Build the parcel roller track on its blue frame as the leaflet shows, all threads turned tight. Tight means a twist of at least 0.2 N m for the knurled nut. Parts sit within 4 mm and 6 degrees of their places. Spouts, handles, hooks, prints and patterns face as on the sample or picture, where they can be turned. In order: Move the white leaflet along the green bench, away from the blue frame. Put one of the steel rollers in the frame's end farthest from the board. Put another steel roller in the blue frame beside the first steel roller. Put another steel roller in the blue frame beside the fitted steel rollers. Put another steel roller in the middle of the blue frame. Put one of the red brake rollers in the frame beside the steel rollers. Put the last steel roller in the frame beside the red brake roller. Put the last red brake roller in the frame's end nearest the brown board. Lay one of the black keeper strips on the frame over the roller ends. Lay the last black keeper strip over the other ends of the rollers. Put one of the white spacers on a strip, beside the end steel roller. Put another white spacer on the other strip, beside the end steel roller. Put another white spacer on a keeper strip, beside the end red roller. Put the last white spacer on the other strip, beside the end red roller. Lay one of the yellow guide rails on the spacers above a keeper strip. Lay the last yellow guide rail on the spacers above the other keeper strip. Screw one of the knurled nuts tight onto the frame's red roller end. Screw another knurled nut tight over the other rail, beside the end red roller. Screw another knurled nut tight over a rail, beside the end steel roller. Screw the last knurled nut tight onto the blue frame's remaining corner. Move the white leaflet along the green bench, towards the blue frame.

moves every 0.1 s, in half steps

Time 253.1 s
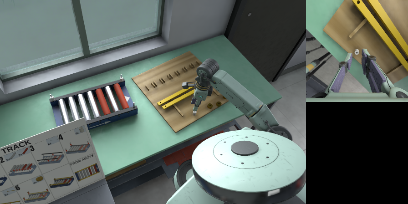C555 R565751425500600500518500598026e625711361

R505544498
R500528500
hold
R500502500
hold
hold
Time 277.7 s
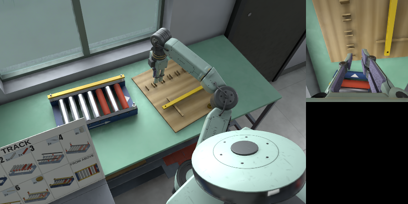C555 R517744462499600501548501412026e583705400

R620506508499494497500
R617506509
R617506509500496500500
R619506510500496500500
R619508510500494500500
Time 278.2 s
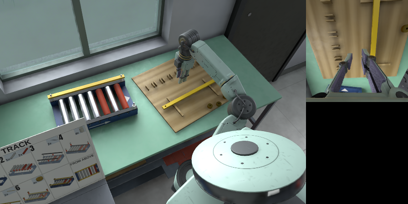C555 R550745464499600500552500415026e599708392

R619510510
R611518509501496498500
R599528506501496498500
R578540506
R550542503500498500500
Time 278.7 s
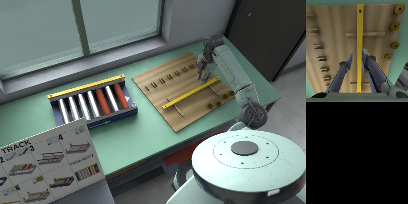C555 R577751466500600500555501417026e610712385

R523536501
R511526500
R500514500
hold
hold
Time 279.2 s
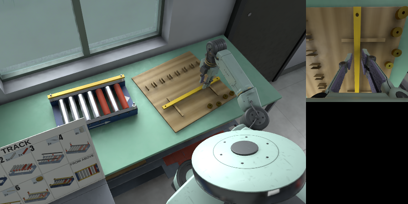C555 R580757467500600500556500417026e612715384

hold
hold
R499506502
R499512502
R500522500
R500526500
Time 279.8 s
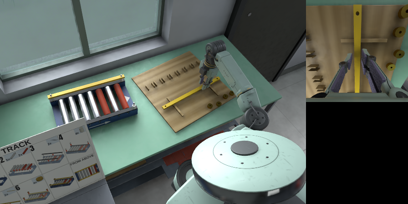C555 R580760467500600500556500417026e612716384

R500522500
R500514500
hold
hold
hold
R500500500500500500483
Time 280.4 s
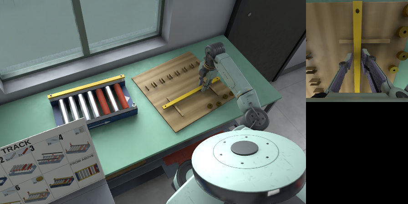C555 R580763467500600500556500417025e613718384

hold
hold
hold
hold
hold
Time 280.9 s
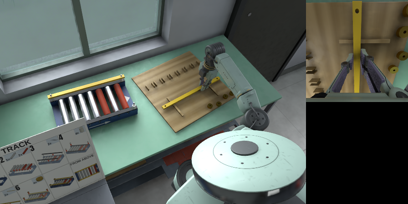C555 R580763467500600500556500417018e613718384

hold
hold
R500490500
R500476500
R500450500
R498428499
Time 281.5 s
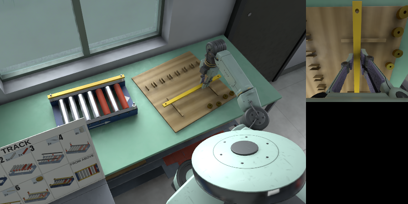C555 R580756467500600500556501417017e612715384

R485410494
R469406487
R439424475498502499500e475464507
R415448465498504499500
R399474461498506499500e483490510
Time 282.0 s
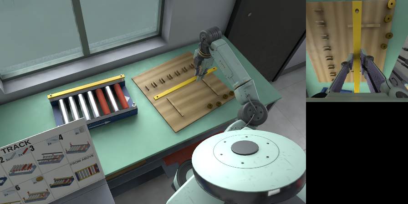C555 R566738461501600500554500416017e606706385

R396488457e484498513
R395496457499504502500
R395498457499504502500e478502521
R396500459499506502500e472502525
R392500458e465496527
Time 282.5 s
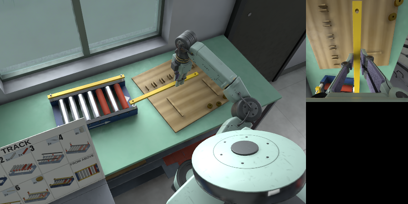C555 R540737450500600500550500413017e601705389

R393500456499504502500
R395498457499506502500
R396500457
R396500457497504501500
R393500456500504500500
